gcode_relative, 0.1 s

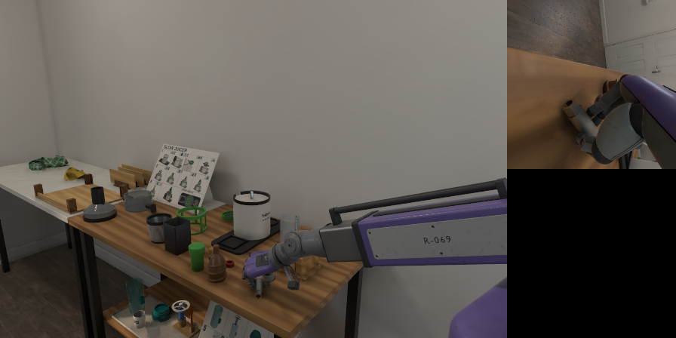R 698 116 18, 42 -33 -85, 63 78 0, 15, tips 15 30 122, 24 59 122, 6 61 122, -8 30 72, -17 31 63. Base. Camera -45 641 596, 80 -55 -25, -57 -82 -1

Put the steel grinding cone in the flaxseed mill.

G91 G1 X0.0 Y0.0 Z0.0 A0.0 B0.0 C0.0 S0.4
M100 (ring) 0.1 -0.3 -1.1
M100 (little) 0.3 0.0 -1.6
